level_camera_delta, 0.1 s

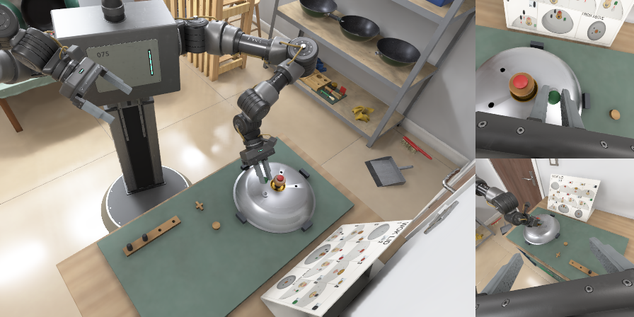R -246 583 637, 82 56 -14, -14 -4 -99, 110. L 191 913 671, 39 74 -55, -82 0 -58, 20. Base. Camera 1904, 8 77 63, 99 -10 0

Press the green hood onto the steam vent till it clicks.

R502500501500500500500 L496522501500502500481
